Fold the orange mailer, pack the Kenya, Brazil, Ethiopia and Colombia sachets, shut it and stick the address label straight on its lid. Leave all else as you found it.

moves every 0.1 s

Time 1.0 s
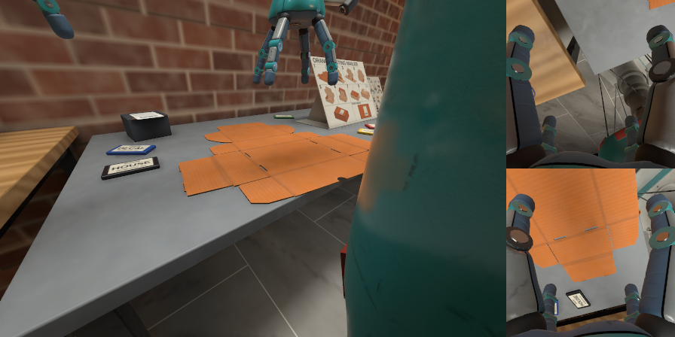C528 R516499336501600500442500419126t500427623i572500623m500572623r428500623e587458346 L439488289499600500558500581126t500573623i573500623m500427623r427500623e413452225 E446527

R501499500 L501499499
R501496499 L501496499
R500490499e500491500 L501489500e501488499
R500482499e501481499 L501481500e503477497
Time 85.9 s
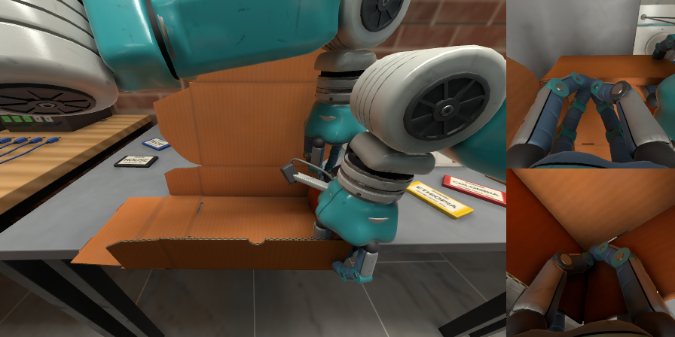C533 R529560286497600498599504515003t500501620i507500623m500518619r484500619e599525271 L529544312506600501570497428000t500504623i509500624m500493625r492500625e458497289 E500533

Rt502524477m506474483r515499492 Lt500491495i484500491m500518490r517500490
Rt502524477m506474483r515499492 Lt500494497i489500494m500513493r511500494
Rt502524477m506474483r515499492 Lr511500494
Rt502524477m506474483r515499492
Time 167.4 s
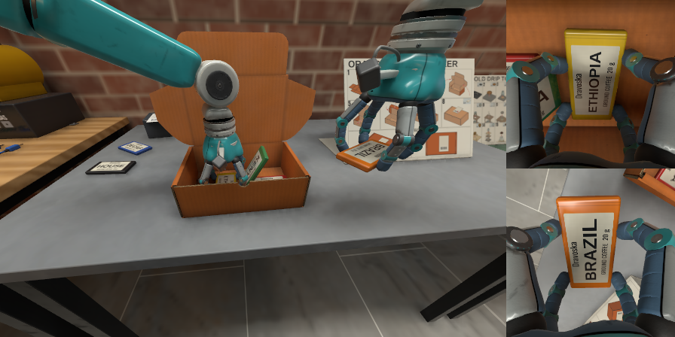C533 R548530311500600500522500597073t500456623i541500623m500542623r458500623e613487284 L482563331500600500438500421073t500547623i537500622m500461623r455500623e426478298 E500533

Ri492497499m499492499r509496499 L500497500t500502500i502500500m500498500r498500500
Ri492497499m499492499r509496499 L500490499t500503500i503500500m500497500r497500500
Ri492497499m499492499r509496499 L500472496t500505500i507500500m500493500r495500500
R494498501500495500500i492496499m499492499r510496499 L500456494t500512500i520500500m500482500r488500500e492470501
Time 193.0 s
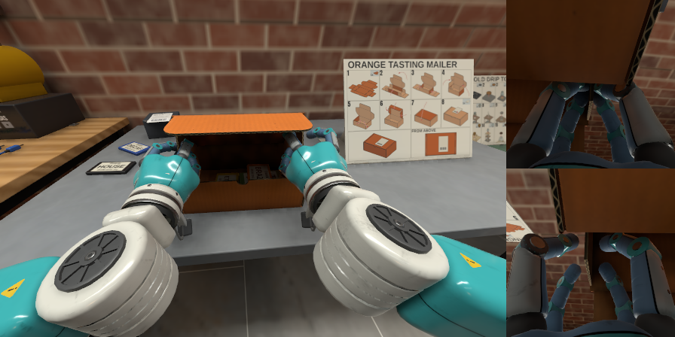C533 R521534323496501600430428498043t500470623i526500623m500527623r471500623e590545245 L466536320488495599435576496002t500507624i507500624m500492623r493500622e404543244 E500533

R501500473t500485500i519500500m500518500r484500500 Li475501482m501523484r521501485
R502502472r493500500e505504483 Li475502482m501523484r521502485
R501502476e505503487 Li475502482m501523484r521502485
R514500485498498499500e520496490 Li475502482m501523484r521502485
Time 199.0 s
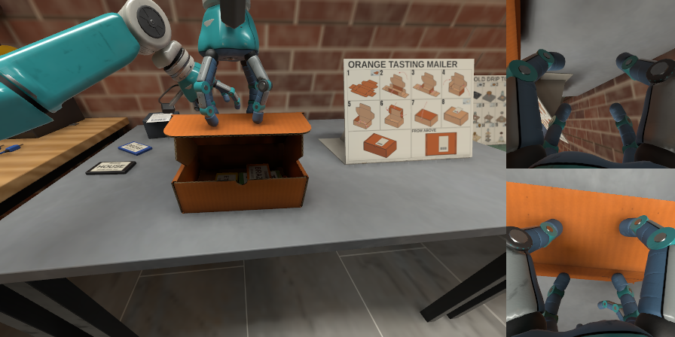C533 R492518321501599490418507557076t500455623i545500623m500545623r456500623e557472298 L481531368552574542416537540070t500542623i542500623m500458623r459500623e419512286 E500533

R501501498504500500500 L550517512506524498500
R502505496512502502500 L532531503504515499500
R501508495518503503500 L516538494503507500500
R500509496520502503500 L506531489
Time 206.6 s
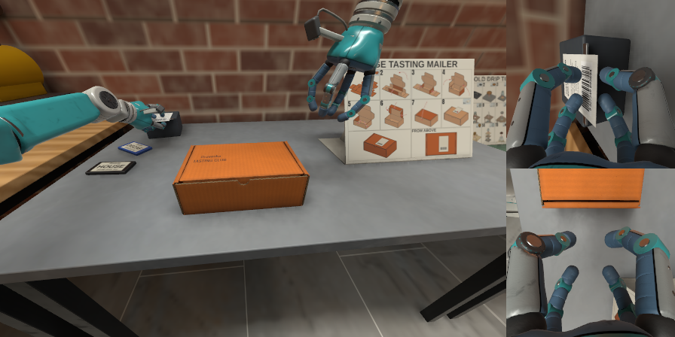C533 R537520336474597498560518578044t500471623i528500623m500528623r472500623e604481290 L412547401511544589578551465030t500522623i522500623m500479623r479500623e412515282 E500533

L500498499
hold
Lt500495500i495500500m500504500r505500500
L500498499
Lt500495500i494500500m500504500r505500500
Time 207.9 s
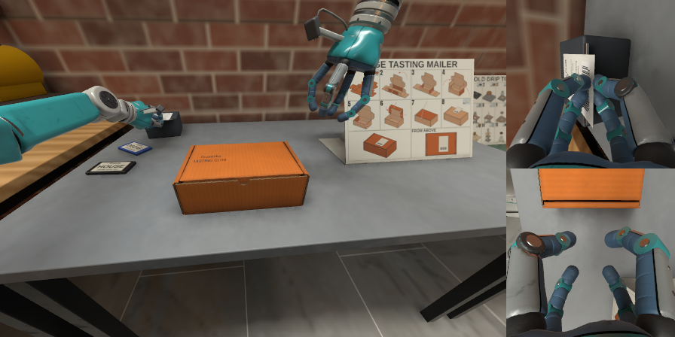C533 R537520336474597497560518578044t500471623i528500623m500528623r472500623e604481290 L412547402511544589578551465009t500510624i508500624m500487624r492500624e412515282 E500533

Lt500493497i493500496m500508497r507500496
Lt500487494i486500491m500515492r513500492
Lt500484491i479500486m500521487r518500487
L500499496i479500486m500520488r518500487
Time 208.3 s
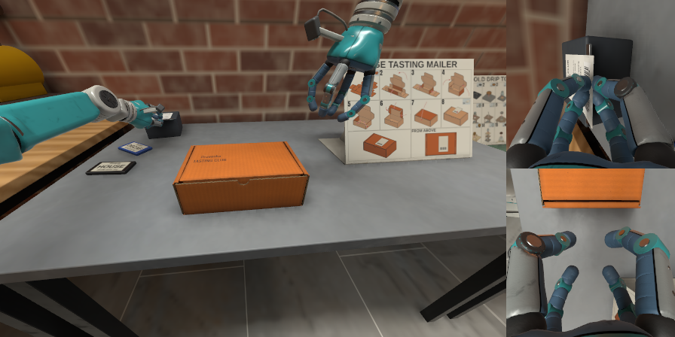C533 R537520336474597498560518578044t500471623i528500623m500528623r472500623e604481290 L413546402511543589578551465004t500508623i507500623m500491622r494500623e412515282 E500533

L502496487t500485491r518500487
L504491479m500517489
L505483476i481500487m500517489
L504474483t500488493i484500490m500513492r515500490
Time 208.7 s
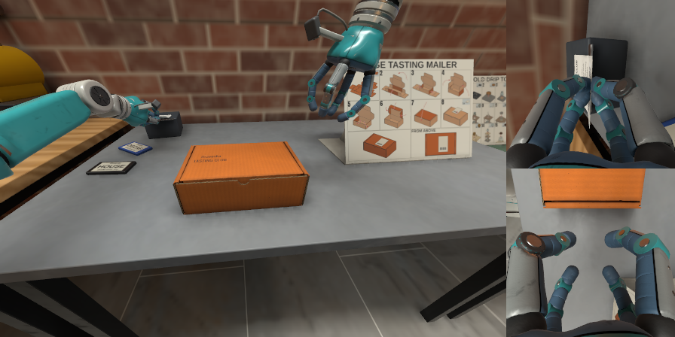C533 R537520336474597498560518578044t500471623i528500623m500528623r472500623e604481291 L414541395511544589579551465001t500507623i506500622m500493621r494500622e410523276 E500533

L503467489t500491495i487500492m500510494r512500492
L502461491
L502459491
L501467493
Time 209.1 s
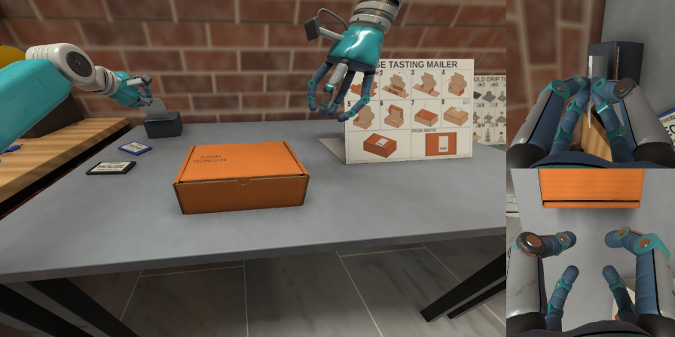C533 R537520336474597497560518578044t500471623i528500623m500528623r472500623e604481290 L415525391511544589579551465001t500507623i506500623m500493621r494500622e408524274 E500533

L501482497
L500495499
hold
hold
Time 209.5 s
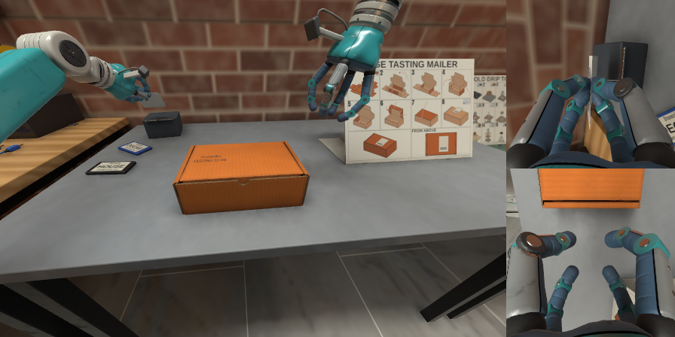C533 R537520336474597497560518578044t500471623i528500623m500528623r472500623e604481290 L415523390511544589579551465001t500507623i506500623m500493621r494500622e407523274 E500533

R493498505500500498500t500504500i496500500m500496500r504500500 L525494489490498503500
R486499512500500497500 L549490479479495505500
R485499515500500497500t500504500i496500500m500496500r505500500 L557487476476494505500t500489493i485500490m500512493r514500491
R485499514501500497500r502500500 L556488474477495505500t500488493i483500489m500513492r516500490
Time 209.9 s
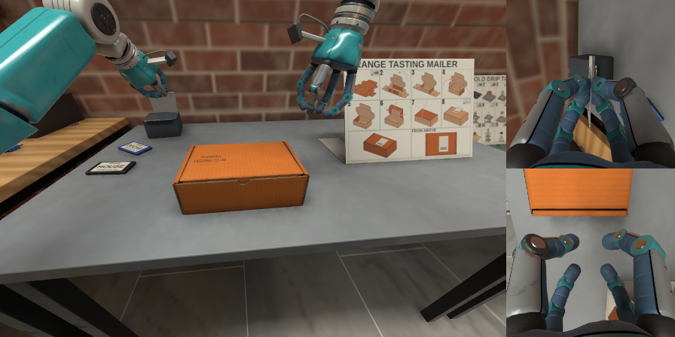C533 R531520342478597497561516578036t500476623i524500623m500525623r476500623e596480294 L435520382502568573578544457001t500507623i506500622m500493621r494500622e416520280 E500533

R482498512501500496500t500504499i494500498m500493498r507500498 L554489470480496504500t500486491i481500487m500515490r518500488
R481499509501500496500t500502500i498500500m500497500r502500500 L551492466484498503500
R480500507501500496500t500505499i493500498m500493498r507500498e475492507 L547496461491500502500m500515491
R479500505501500496500t500500501i500500501m500501501r499500501 L542499456498502500500
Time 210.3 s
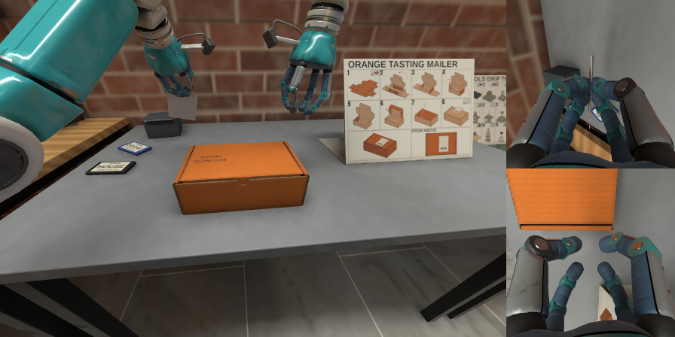C533 R523521346484599498562512578026t500480622i520500622m500519622r480500622e585477297 L456518366498580560578539451000t500507623i506500622m500493621r494500622e429517283 E500533

R478500503501500496500t500504499i494500498m500493498r507500498 L536502450504505497500t500488493i483500489m500513493r516500490
R479501501501500496500t500499501i502500501m500503501r498500501 L531505447510507496500t500487492i481500487m500515491r518500488e501537467
R479501499501500496500 L527507446514508495500e494541458
R478502497500500496500 L525509445517509494500e491541451
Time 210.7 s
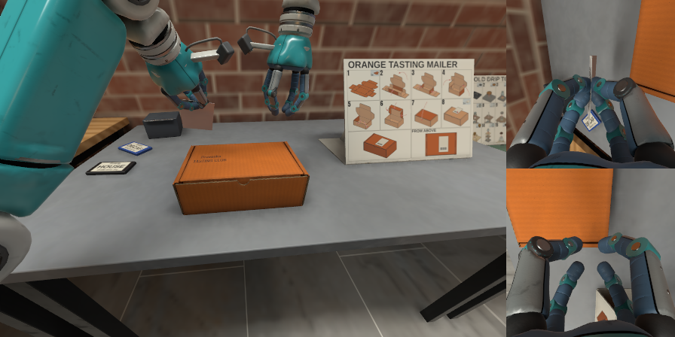C533 R513522347490599499562507578028t500479623i520500622m500520622r480500622e574475299 L471521343510569572575543449000t500507623i506500622m500493621r494500622e431532270 E500533

R477502497501500496500i502500501m500502501 L525510444519510494500e488539445
R478501496501500496500t500499500 L526509448518509494500e488532446
R479501496501500496500 L532509462514507495500e497520458
R479502496501500497500 L538510478509504497500t500488494i484500490m500512493r515500491e509510475
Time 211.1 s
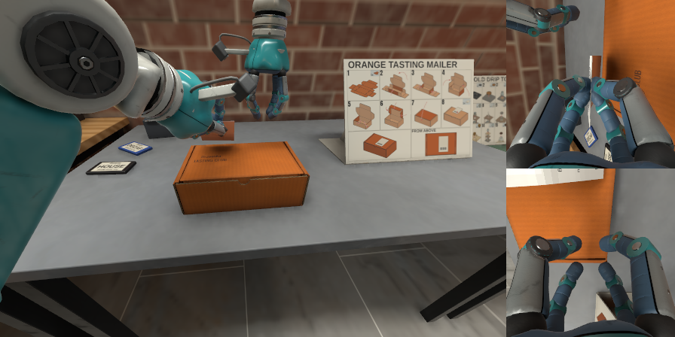C533 R504523346496600500563503578030t500478623i521500623m500522623r479500623e562474299 L484525325524548584572549451000t500507623i506500622m500493621r494500622e428546248 E500533

R478502496500500497500 L542511491505502499500t500490494i486500491m500510494r513500492e519504490
R480502496500500496500 L539510499502501500500i487500492m500509495r512500493e522500499
R488501497 L524505501t500490494
hold
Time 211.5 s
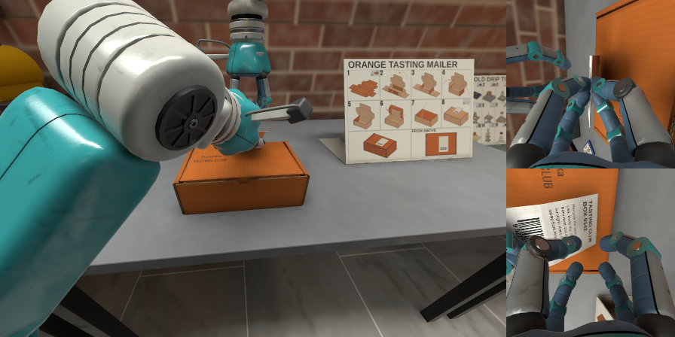C533 R497525344500600500563500578030t500478623i521500623m500522623r479500623e552474297 L498529324525546585572550452001t500507623i506500623m500493621r494500622e436546245 E500533

L501499499
hold
R499500499 L500500499
R500506498 L501506498
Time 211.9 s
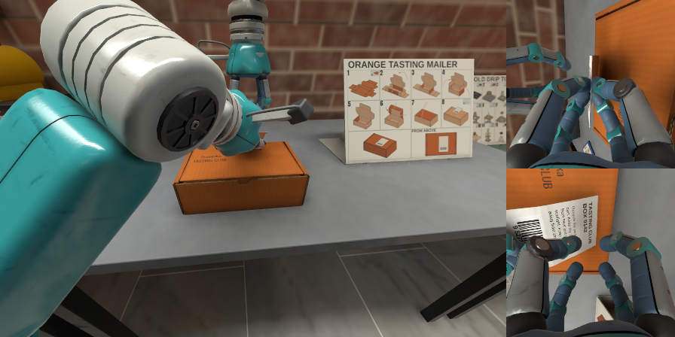C533 R497525344500600500563500578030t500478623i521500623m500522623r479500623e552474297 L498529324525546585572550452001t500507623i506500623m500493621r494500622e436546245 E500533

R500512497 L502514497
R500515497 L502517495501500500500
R500516496 L502516493502500500500
R501516496 L501516493503500500500
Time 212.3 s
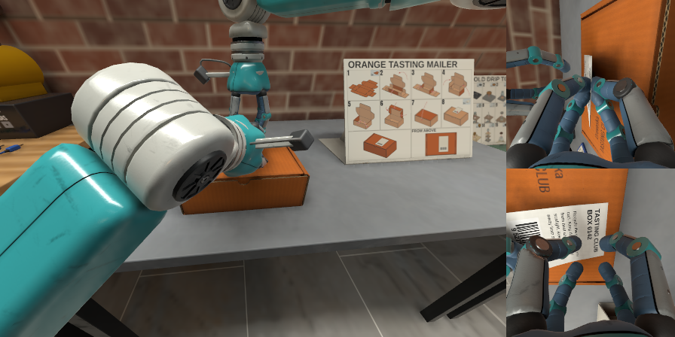C533 R497533343500600500563500578030t500478623i521500623m500522623r479500623e552478297 L499537322525544586572551453001t500507623i506500623m500493621r494500622e434548240 E500533

R501516497 L501515493
R500519497 L500509495501501500500
R500521498
R500518499
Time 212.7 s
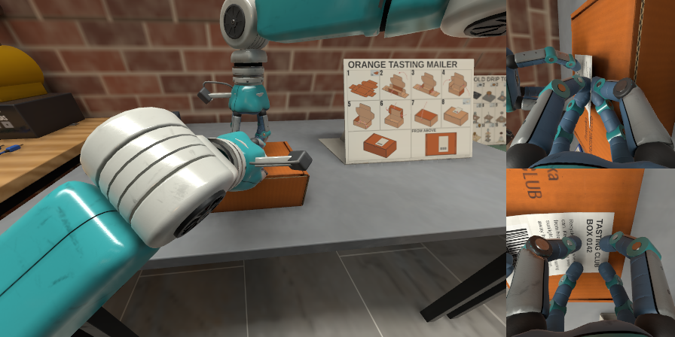C533 R497541343500600500563500578029t500479623i521500623m500522623r479500623e553483296 L499541320526543586571552453001t500507623i506500623m500493621r494500623e432549237 E500533

R500512499
R501509499 Lm500510494
Rr499500501 Lt500489493i484500490m500512492r514500491
Lt500490494i486500491m500510494r513500492
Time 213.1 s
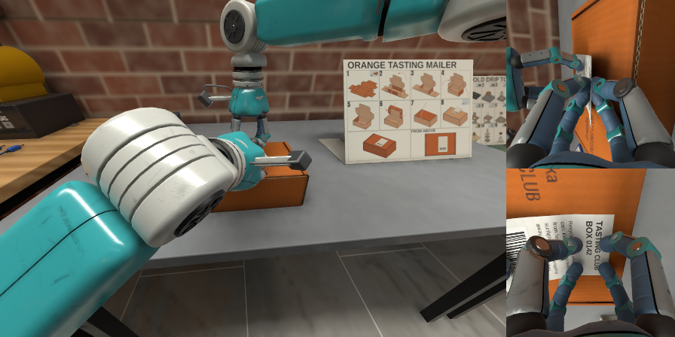C533 R497542343500600500563500578029t500480622i521500623m500522623r479500622e552484296 L499541320526543587571552453001t500507623i506500623m500493621r494500623e432550237 E500533

Rt500497501
Rt500497502i501500501 L500498500499500500500t500493496i489500494m500508496r510500495
R501506499 L500497502494499500500t500497498i496500498m500503498r503500498
R501505499 L500496504489500499500t500501500i501500500m500499500r499500500e509496514
Rt500496502 L500495506484500498500t500502500i502500500m500498500r498500500e512493519
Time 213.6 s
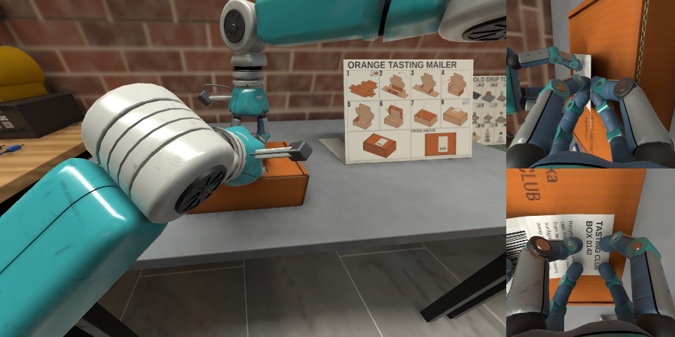C533 R497542343500600500563500578029t500480623i521500623m500522623r479500623e552484297 L499540321525548584572549450002t500507623i506500623m500492622r493500623e434549240 E500533

Ri502500501r498500502 L500494507481500498500t500504500i503500500m500497500r496500500
L500494507480500498500t500505500i504500500m500496500r495500500
Rt500495502 L500495505480501498500t500510501i509500500m500493501r490500501
L500497500486501499500t500512501m500495501r488500501e509492516
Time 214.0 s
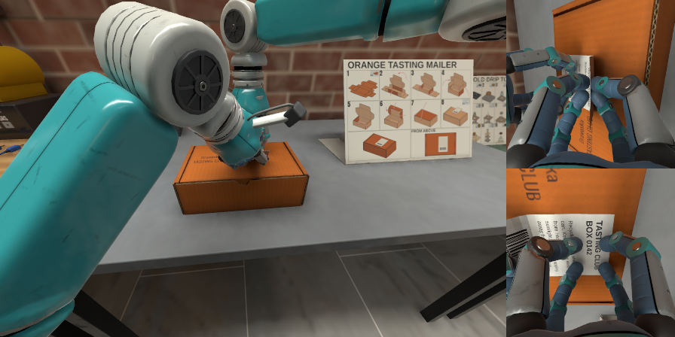C533 R497542343500600500563500578029t500480623i521500623m500522623r479500623e552484296 L499539323528571565573528438008t500509621i511500623m500487622r492500621e442544249 E500533

L501497495493500500500t500513502r487500502
Rr497500501 L501497492497500500500t500513503i502500500r486500503e498499503
Rt500495502i502500501 L502495489t500513504m500499500r485500504
R501505500r497500501 L502495486501500500500t500512504r485500504
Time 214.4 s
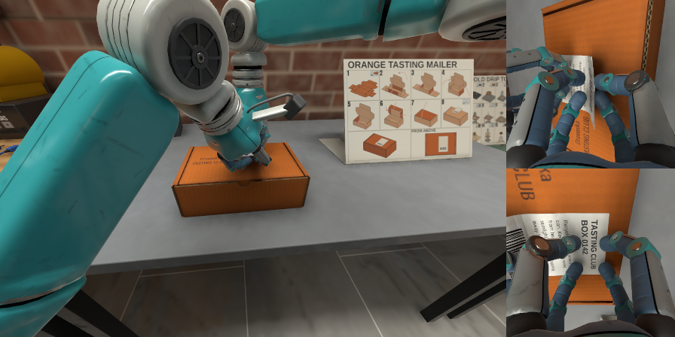C533 R497542342500600499563501578031t500477623i522500623m500522623r478500623e552484296 L498539321528576559573523436016t500514621i517500623m500484623r487500620e442543251 E500533

L503494481503500500500t500505502i496500499m500503499r496500502
Ri501500500 L500493472506501501500t500491497i491500496m500509496r513500495
R501505501t500500501i499500500 L497490465507503502500t500485494i485500492m500515492r523500490
R501500501t500501500i499500499 L481490476506510507500t500486494i484500491m500516491r520500490
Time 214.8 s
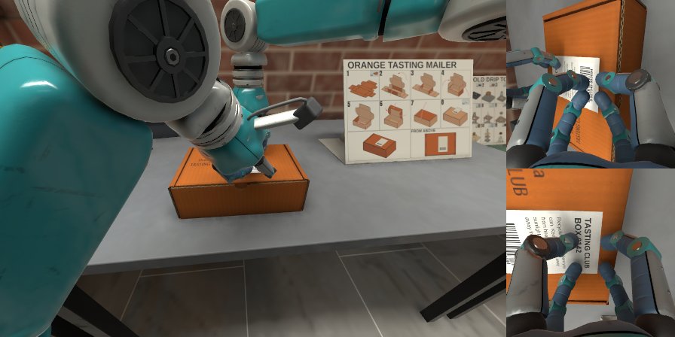C533 R497542343499600499563501578034t500475624i523500624m500522623r477500624e552484297 L499536310528571564571529436008t500514621i509500619m500492619r489500620e440546245 E500533

R501493501t500502500r500500501 L465489489505518512500t500503503i508500504m500492504r494500503e459499511
R501487499r501500500 L456489497504522514500m500490505e447492521
R501484492t500502499r502500499 L453488500503522514500e446488519
R502487480501500500500t500502499 L452488503501521511500
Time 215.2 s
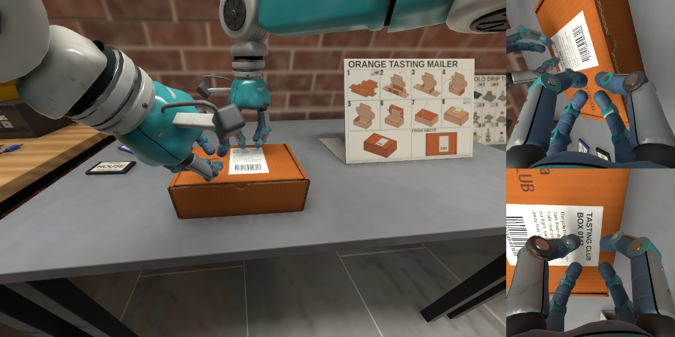C533 R498538341500600500563500578032t500477624i522500623m500522623r477500624e555482297 L481532307533574559542545421017t500516623i515500623m500485622r485500622e419544251 E500533

R503493470e524499504 L452488506498518508500t500501500
R503499469e522501502 L451488508497516505500e451480508
R503503474 L450487509496516504500e444473506
R501507485 L450487509496516504500e442466503
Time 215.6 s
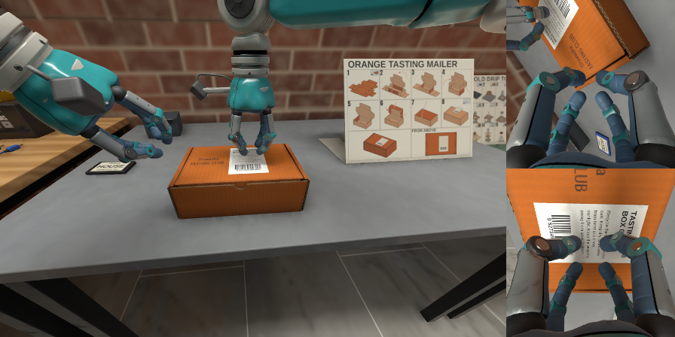C533 R499537329500600500563500578030t500478623i522500623m500522623r478500623e564482298 L459527310540579546516544412020t500517623i516500623m500484623r483500623e397535254 E500533

R500509494 L454487508496514503500e451469499
R500510498 L472492504497509501500
R500509499 L491497501
R500507499
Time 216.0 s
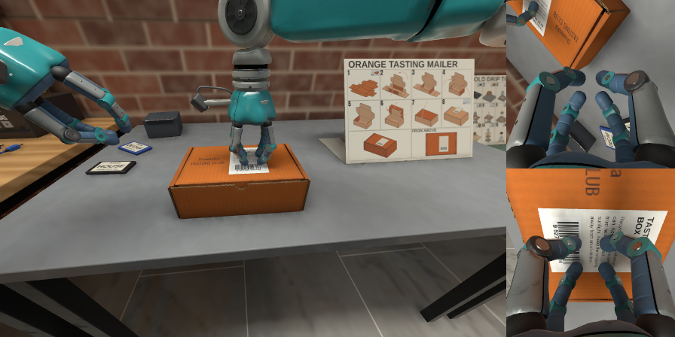C533 R499541327500600500563500578030t500478623i522500623m500522623r478500623e564485298 L446524312544582537502541409020t500517623i516500623m500484623r483500623e384526253 E500533

R500506499
hold
R500505500
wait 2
Rt500499501r499500501
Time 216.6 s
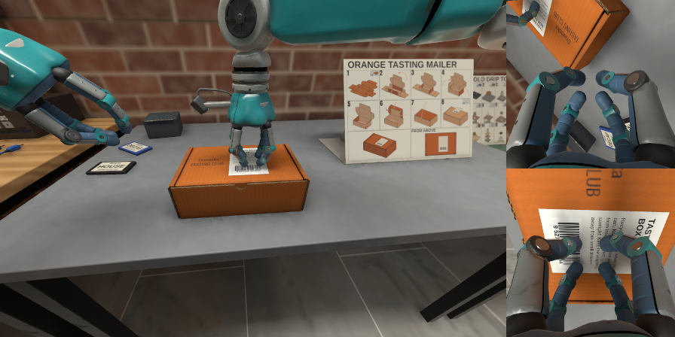C533 R499542327500600500563500578030t500479623i522500623m500522623r479500623e564485298 L446524312544582537502540409020t500517623i516500623m500484623r483500623e384527253 E500533

hold
Ri500500501
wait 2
R501494500r498500501
R502483500t500498501
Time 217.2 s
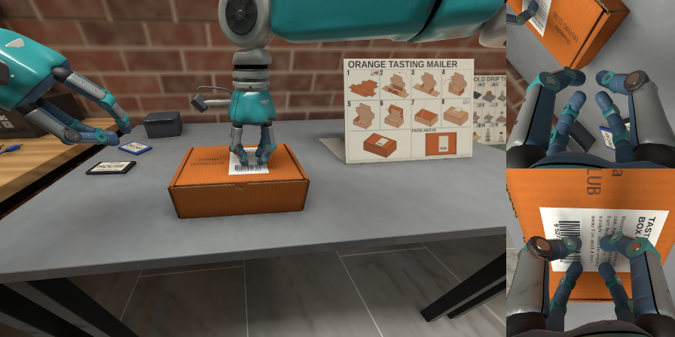C533 R499540327500600500563500578030t500478624i522500624m500522623r478500624e564485298 L446524312544582537502540409020t500517623i516500623m500484623r483500623e384527253 E500533

R508469500500500502500t500499500r499500500
R517462498500501504500t500500499i500500499r501500499
R531469498500501507500
R543480498499500509500t500501500
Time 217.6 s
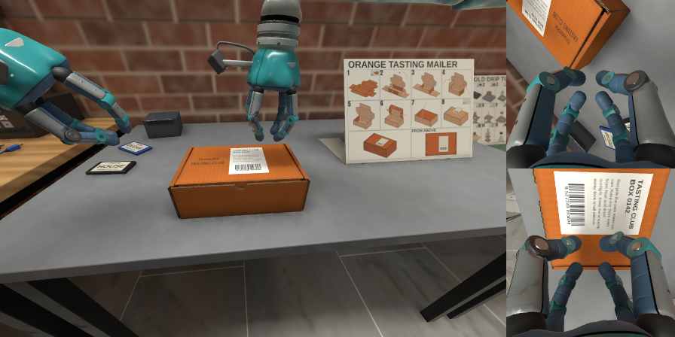C533 R509527327492600500563505577031t500478623i521500623m500522623r478500623e576480298 L446524312544582537502540409020t500517623i516500623m500484623r483500623e384527253 E500533

R549484498499500510500e559500489
R549485498499500510500e557499484
R549485498498500510500e554500480 L500499499
R549485498498500510500
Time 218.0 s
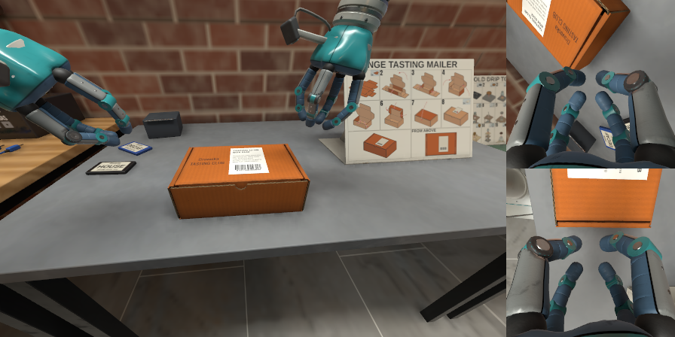C533 R531521326477597498561516577030t500479623i522500623m500522623r479500623e601480292 L446524312544582537502540409020t500517623i516500623m500484623r483500623e384527253 E500533

R549485498499500510500
R544487498499500509500
R527492498499500506500
R509496499
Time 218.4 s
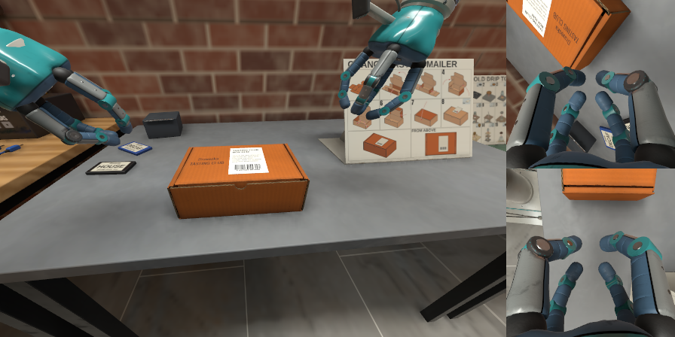C533 R545516326466594497559524577030t500479623i522500623m500522623r479500623e618480282 L446524312544582537502540409020t500517623i516500623m500484623r483500623e384527253 E500533

hold
hold
hold
hold
R500500499
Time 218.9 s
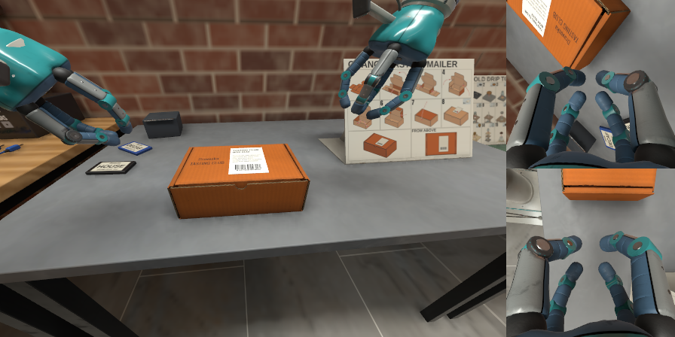C533 R545516326466594497559524577030t500479623i522500623m500522623r479500623e618480282 L446524312544582537502540409020t500517623i516500623m500484623r483500623e384527253 E500533

hold
hold
hold
hold
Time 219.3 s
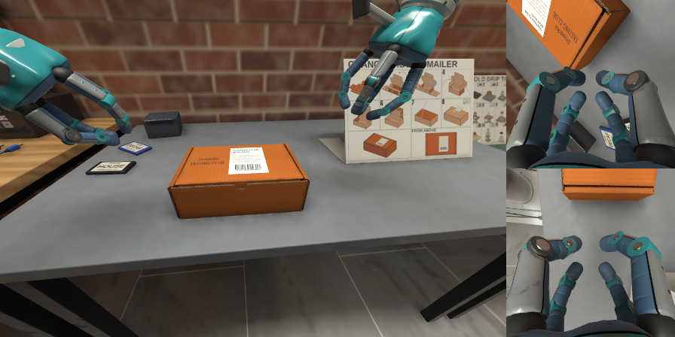C533 R545517326466594497559524577030t500479623i522500623m500522623r479500623e618480282 L446524312544582537502540409020t500517623i516500623m500484623r483500623e384527253 E500533

hold
hold
hold
hold
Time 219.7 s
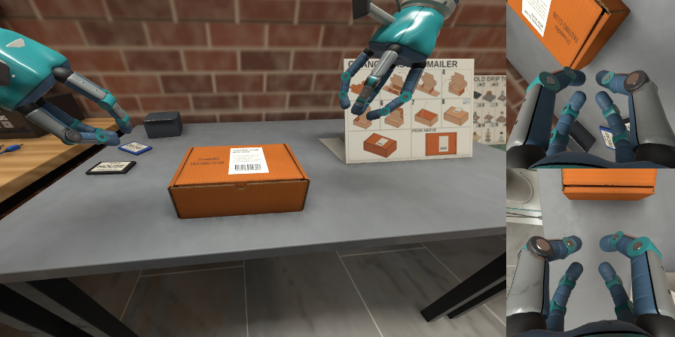C533 R545517326466594497559524577030t500479623i522500623m500522623r479500623e618480282 L446524312544582537502540409020t500517623i516500623m500484623r483500623e384527253 E500533

done
